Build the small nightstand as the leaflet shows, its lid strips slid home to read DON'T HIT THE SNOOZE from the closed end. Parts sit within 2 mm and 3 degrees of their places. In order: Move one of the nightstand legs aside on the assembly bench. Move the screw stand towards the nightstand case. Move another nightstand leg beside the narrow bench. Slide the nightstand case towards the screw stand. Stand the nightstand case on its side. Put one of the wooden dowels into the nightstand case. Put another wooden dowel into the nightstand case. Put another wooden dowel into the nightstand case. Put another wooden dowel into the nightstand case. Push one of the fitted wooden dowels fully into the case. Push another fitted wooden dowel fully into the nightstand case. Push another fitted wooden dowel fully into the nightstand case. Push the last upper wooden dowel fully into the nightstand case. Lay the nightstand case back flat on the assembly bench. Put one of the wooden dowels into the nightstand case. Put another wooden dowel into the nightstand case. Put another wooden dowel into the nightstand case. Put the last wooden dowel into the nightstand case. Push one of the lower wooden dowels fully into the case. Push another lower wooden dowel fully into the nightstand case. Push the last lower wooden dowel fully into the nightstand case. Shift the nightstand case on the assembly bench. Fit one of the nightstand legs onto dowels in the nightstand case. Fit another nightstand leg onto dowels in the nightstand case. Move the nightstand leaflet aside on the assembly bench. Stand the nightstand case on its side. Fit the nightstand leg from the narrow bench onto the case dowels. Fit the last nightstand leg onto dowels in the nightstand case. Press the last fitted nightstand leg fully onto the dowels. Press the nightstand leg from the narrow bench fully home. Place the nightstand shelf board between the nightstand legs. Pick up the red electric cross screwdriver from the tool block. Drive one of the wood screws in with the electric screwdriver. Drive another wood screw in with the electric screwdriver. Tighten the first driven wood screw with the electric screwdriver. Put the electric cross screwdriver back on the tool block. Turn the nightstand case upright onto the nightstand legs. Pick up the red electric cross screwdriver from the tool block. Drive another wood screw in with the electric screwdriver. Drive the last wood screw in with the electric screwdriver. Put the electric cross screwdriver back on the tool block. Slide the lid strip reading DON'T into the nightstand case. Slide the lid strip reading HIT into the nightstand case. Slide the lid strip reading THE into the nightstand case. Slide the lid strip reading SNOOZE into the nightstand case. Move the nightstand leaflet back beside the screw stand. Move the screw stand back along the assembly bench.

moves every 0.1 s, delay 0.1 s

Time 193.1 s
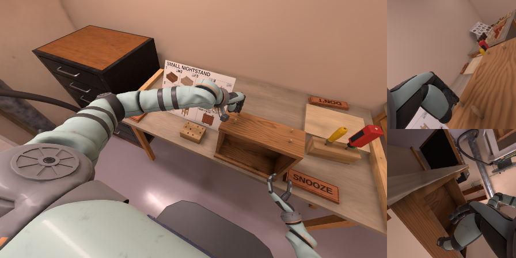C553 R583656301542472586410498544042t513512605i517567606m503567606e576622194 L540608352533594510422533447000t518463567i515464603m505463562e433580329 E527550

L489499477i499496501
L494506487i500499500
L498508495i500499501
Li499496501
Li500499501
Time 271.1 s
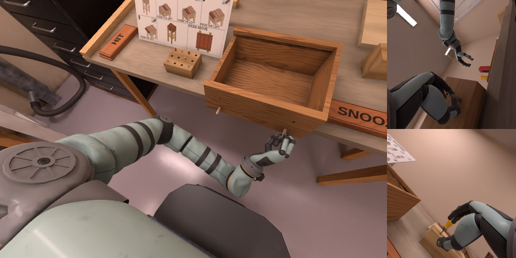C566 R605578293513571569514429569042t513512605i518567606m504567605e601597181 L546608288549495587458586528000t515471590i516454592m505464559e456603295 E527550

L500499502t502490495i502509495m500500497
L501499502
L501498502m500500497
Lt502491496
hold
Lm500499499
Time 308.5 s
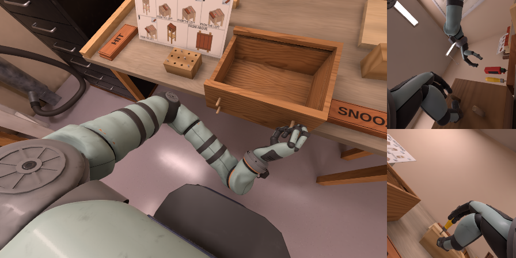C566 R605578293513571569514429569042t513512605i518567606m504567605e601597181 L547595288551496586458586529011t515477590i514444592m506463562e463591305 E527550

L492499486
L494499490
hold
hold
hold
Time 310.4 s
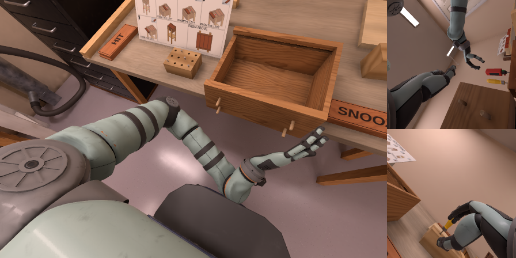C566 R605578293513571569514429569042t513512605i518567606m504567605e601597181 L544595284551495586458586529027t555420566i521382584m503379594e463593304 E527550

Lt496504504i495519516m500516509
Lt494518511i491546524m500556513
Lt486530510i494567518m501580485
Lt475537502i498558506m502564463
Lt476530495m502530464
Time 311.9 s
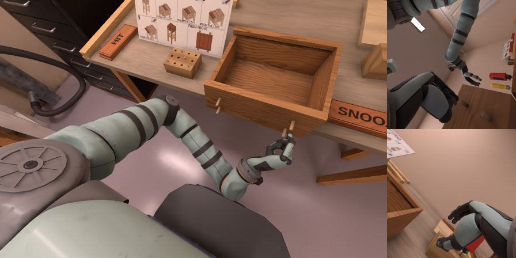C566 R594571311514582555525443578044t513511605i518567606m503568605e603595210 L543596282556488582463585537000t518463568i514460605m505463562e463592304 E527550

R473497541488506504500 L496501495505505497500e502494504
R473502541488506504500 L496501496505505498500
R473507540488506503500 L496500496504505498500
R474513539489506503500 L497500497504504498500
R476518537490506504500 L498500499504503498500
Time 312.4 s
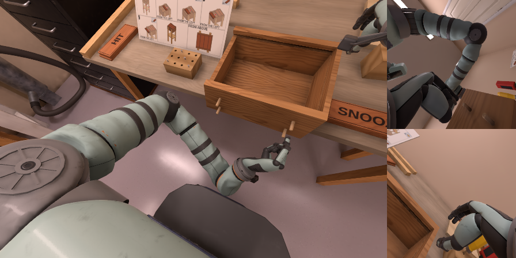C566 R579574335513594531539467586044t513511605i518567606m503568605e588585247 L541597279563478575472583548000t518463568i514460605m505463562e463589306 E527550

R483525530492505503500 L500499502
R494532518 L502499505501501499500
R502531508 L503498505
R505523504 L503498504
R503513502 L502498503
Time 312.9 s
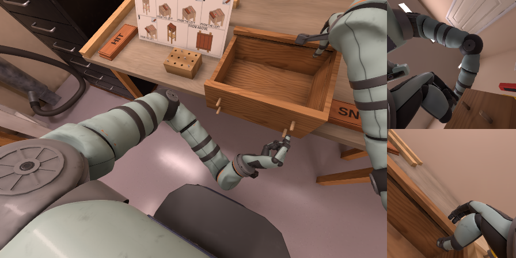C566 R575588345512597523544474586044t513511605i518567606m503568605e582584252 L542597281564475573474582551000t518463568i514460605m505463562e463588307 E527550

R501505500
hold
L500499499
hold
hold
hold
R499498499
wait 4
Rt500505500i500495500m500495500
hold
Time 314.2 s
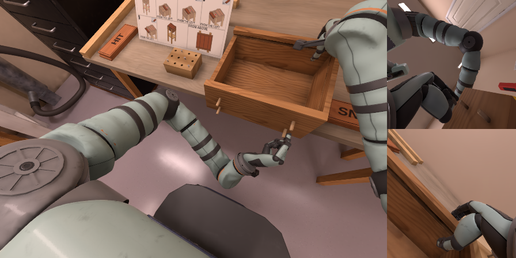C566 R576591345512597523544474586044t513511605i518567606m503568605e582586251 L543597282564475573474582551000t518463568i514460605m505463562e463588307 E527550

Rt500505500i500495500m500495500
Rt500505500i500494500m500495500
Rt500504500i500494500m500495500
Rt500505500i500494500m500494500
Rt500505500i500493500m500494500
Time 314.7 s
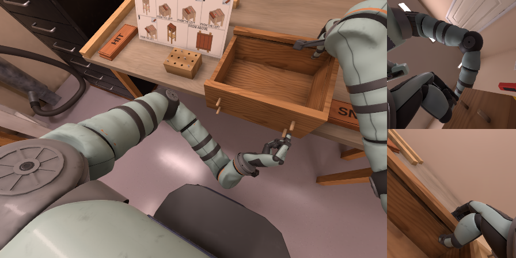C566 R576591345511597523544474586029t513518605i518559606m503560605e582586251 L543597282564475573474582551000t518463568i514460605m505463562e463588307 E527550

Rt500505500i500494500m500494500
Rt500503500i500493500m500494500
Rt500500499i500493500m500494500
Rt500502499i500497499m500499499
Rt501519495i499488495m501495497
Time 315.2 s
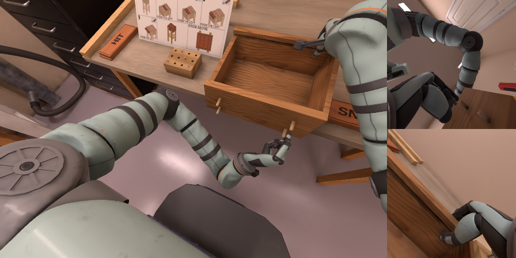C566 R576591345511597523544474586018t513520605i518551606m503551606e582586251 L543597282564475573474582551000t518463568i514460605m505463562e463588307 E527550

Rt503534486i499479490m501491495
Rt506543477i498473484m501486493
Rt506541477i499472484
hold
hold
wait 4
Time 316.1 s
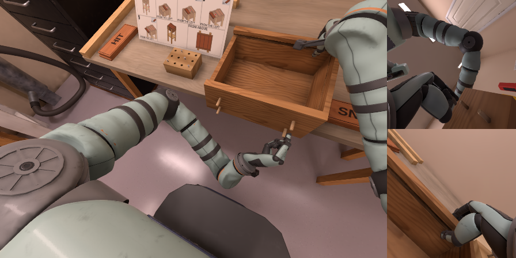C566 R576591345511597523544474586014t513524604i518550606m505551605e582586251 L543597282564475573474582551000t518463568i514460605m505463562e463588307 E527550

R499497499
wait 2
L501498502
R498496498 L503498506
L505498509
L505498510
L505498510
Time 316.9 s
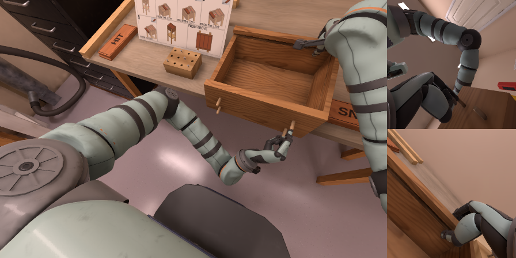C566 R576591345511597523544474586013t513525604i518551606m505552605e582585251 L544597285564475573474582551000t518463568i514460604m505463562e463587307 E527550

Rt505538479i497470483m499484492 L506498513
L506498514i500499500
R498496497 L506497514
R498496496 L506497514i500499500
L506497514
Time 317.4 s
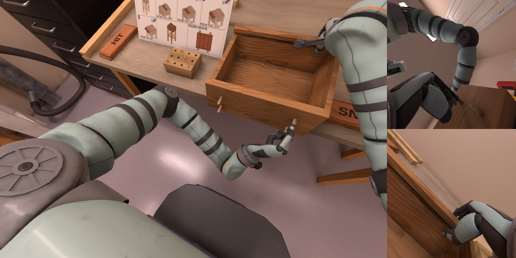C566 R576591346511597523544474586013t513529603i519555607m500556607e582585251 L546597288565475572475582551000t518463568i515460604m505463562e463586308 E527550

L506497514
L505497513
L505497512i499498501
L505497512
L505497512
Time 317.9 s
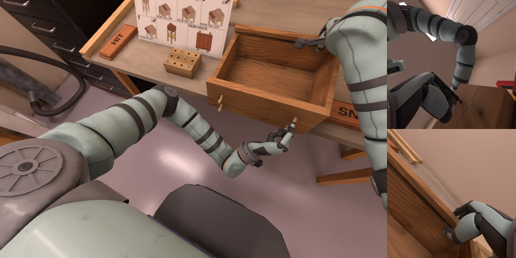C566 R576591346511597523544474586013t513532603i519557607m500558607e582585251 L547597289565475572475582551000t518463568i515460605m505463562e463586308 E527550

L505497512
L505496512
hold
hold
R494496493 L498496499
R493496491 L492497487
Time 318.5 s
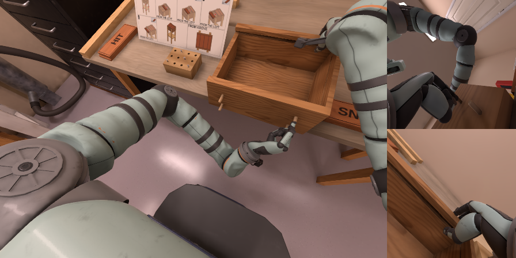C566 R576591346511597523544474586013t513533602i519559607m499559607e582585251 L547597290565475572475582551000t518463568i514459605m505463562e463586308 E527550

L487504476i500500499
R495496495t505533479i498466483m505480491 L484513471e499516488
R495496496 L489522481500500500500
R496497496 L496527493
R496497496 L500520502i500499500
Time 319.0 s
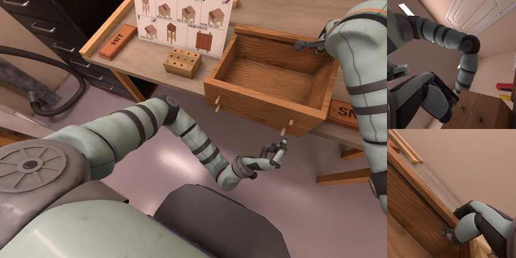C566 R575591344511597523544474586013t514530603i518556607m503556607e582586250 L542605280564475573474582551000t518463568i515462604m505463562e461595302 E527550

L502509506
R497496497 L501503505i500499500
Li500499500
hold
Li500499500
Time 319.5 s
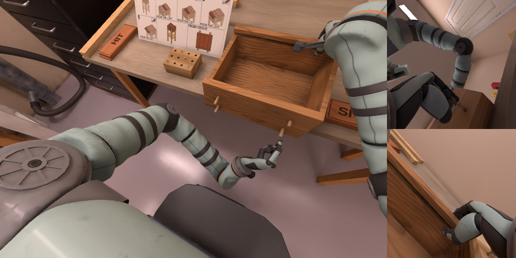C566 R575591343511597523544474586013t514530603i518556607m504556607e582587250 L542610282564476573474582550000t518463568i515463604m505463562e461596301 E527550

Rt505534479i498467484m500482492
Li500499500
hold
L500497498
Li500499500
L499498499
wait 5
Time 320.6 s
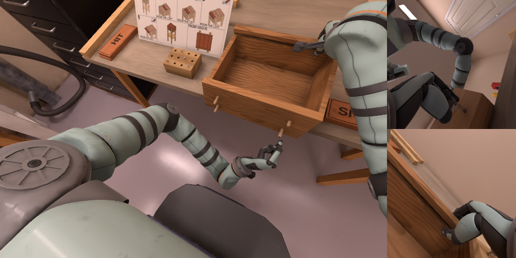C566 R575591343511597523544474586013t514530603i518555607m503555607e582587250 L543609282564476573474582550000t518463568i515463603m505463562e461596301 E527550

L498498501
L495498504
Ri497468484m501484492 L496498507
L500498509
L504498510
Rt505535477i497468485 L505498511
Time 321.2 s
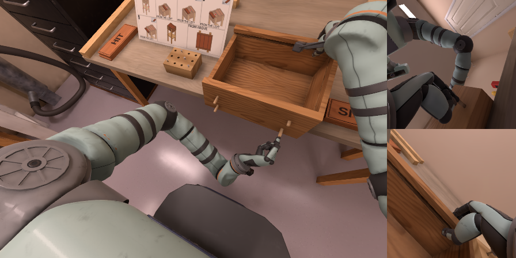C566 R575591343511597523544474586013t515530603i519555607m503555607e582587250 L542609285564476573474582551000t518463568i515463603m505463562e460595302 E527550

L506498513
L506498514i499498501
Rt503532480i497465482m501479490 L506497514
L507497515
L507497515i499496501
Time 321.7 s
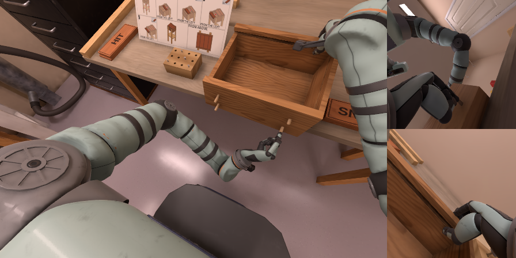C566 R575590344512597523544474586013t515532602i519558607m502558607e582586250 L544610288565476572475582551000t518463568i515462604m505463562e460594303 E527550

L507496515
L507496515i499496501
Li499497501
L506496513
L506496513i499496501
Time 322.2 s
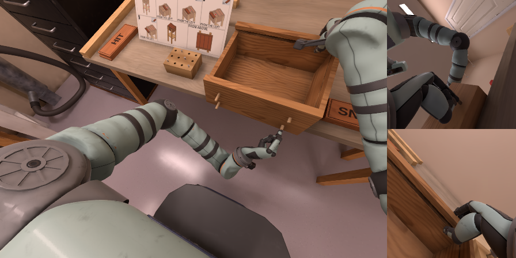C566 R575590345512596524544474586012t514534602i519560607m502559607e582586251 L544610290565476572475582551000t518463568i515462604m505463562e460594303 E527550

hold
L507495512i499495501
L507496512
Rt504527483
Li498494502
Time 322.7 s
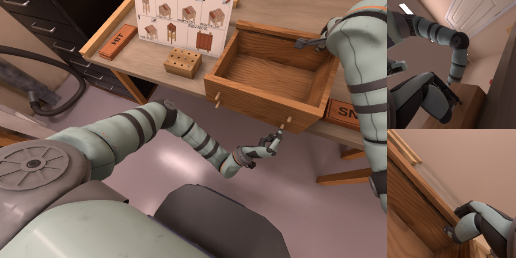C566 R576589345512596524544474586012t514535601i519561607m502561608e582586251 L545610290565476572475582551000t518463568i515463604m505463562e460594303 E527550

hold
Li498493502
Rt501514493i499478494m501487496 Li498492502
Rt500499500i500499500m500499500 Li498491502
R494501493i500499500m500499500 Li498492502
Rt500496501i500497500m500498499
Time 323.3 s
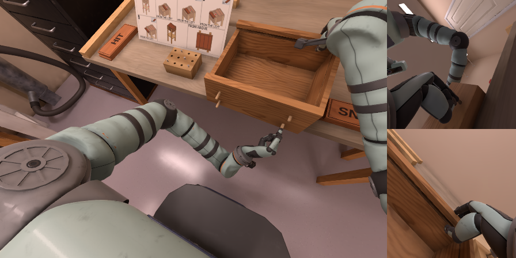C566 R576590344511597523544474586015t515538600i519566607m502565608e582586250 L545610291565476572474582551000t518463568i515461604m505463562e460594303 E527550

Rt500496501i500493500m500496499
Rt500496501i499492500m500495499
Rt499487502i499490499m501497497
Rt499480503i499491499m502500496
Rt499482502i499488498m502498495 Li498492501
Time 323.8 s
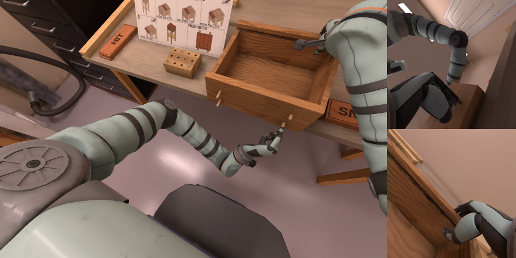C566 R575590344511597522544475586031t514530602i519577606m502573608e582586250 L545610292565476572474582551000t518463568i515461604m505463562e460594303 E527550

Rt499488501i499486499m502495496 Li498491502
Ri499484499m501493497 L502495505i498491502
Ri499483499m501492498 Li498490502
R493493498i499482499m501491499 L498495497i498490502
R486486501t500499500i500481499m501491499 L491496484i498489502
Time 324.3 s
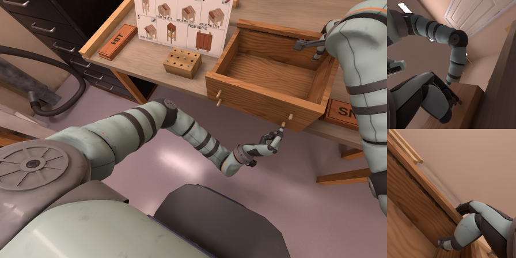C566 R575591344511597522545475586050t513512604i518575604m503575604e582586250 L545610292565476572474582550000t518463568i515462604m505463562e460594303 E527550

R476485507i500482499m500492499e489490514 L481497477i498489502
R466491515501500500500m500494500e482488519 L470498478i499498500
R459496519i501487499m500496501e475487521 L463498492i501504499
R456498520m500498501e476482522 L458498510i501505499
R457497521500500499500i501490499m500500501e478477521 L455498520
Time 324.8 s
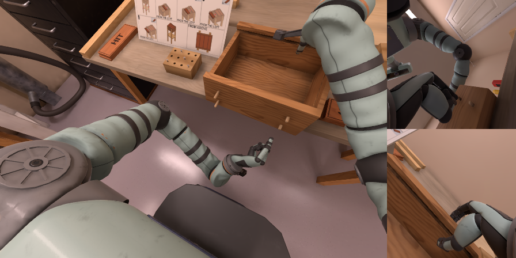C566 R563587351511597523545475586041t513511604i517565605m504566604e574581258 L534609284564476573474582550000t518463568i514457605m505463562e452595304 E527550

R458498521500501500500i501492499m500502501e474477521 L455498523
R458498520m499503501e469478519 L455498524
R459497520501500500500i500495499e465476517 L455498523
R462497518i500496499m500501500 L457498522
R466499515501500500500i500497500 L461498520e468486501
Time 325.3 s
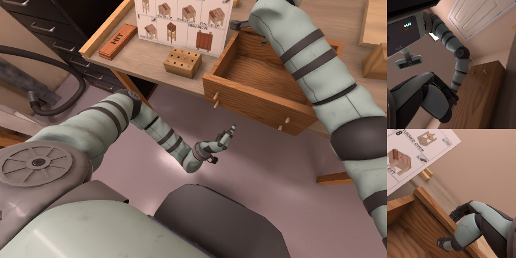C566 R541587363512597522546475585041t513511604i518562605m503568605e559569268 L509609297564476573474582550000t518463568i515460605m505463562e431588310 E527550

R476503510i500499500e476478508 L472499517
R489507504i500499500e490488504 L487498514
R498507500i499500500 L497498510
Ri500501500
R500499498
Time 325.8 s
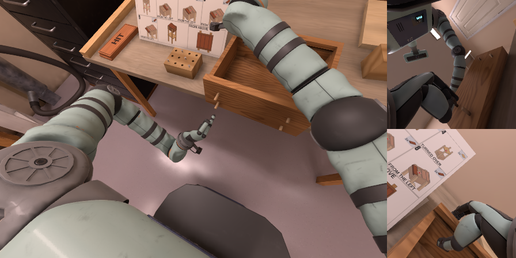C566 R532590369512597523546474585041t513511604i518563605m504568605e550562272 L497609306564476573474582551000t518463568i515460605m505463562e421582311 E527550

Ri500504500 L500498499
hold
R501498498i500503500
hold
R503499497 L502499498
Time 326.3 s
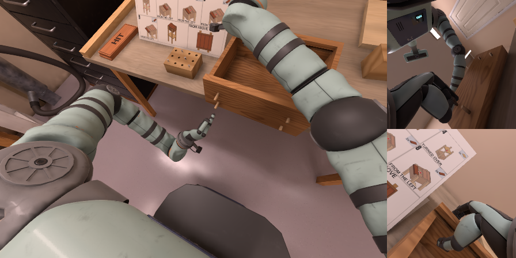C566 R531590369512597523546474585043t513511604i518567605m504568605e549562272 L497609306564476573474582550000t518463568i515460605m505463562e421582310 E527550

hold
hold
hold
hold
R500498497
L500498498
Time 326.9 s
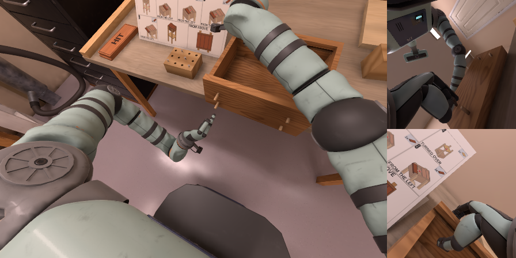C566 R532590369512597523546474585043t513511604i518567605m504568605e550562272 L498609306564476573474582550000t518463568i515460605m505463562e421583310 E527550

R500499497
hold
L500499499
R500498498
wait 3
R500498498
hold
hold
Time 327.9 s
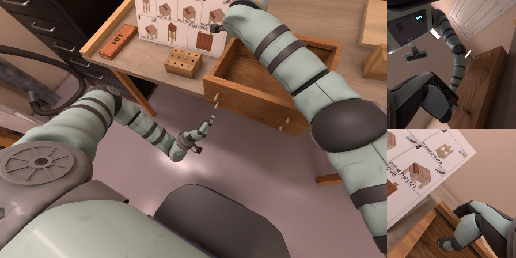C566 R531591368512597523546474585043t513511604i518567605m504568605e550563271 L497610306564476573474582550000t518463568i515460605m505463562e421583310 E527550

R500498498
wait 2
Rt500503500i500497500m500497500
Rt500505500i500495500m500495500
Rt500505500i500495500m500495500
Rt500504500i500498500m500495500
Rt500504500i500501500m499500500
Rt500504500i500501500m500501500
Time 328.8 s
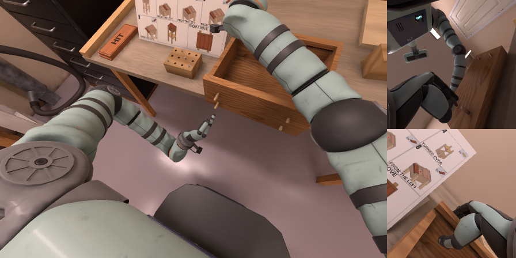C566 R531591368512597523546474585034t513516604i518564605m504563606e550563271 L497610306564476573474582550000t518463568i515460605m505463562e421583310 E527550

hold
Rt500504500
hold
Rt500503500
Rt500503500
Rt500503500
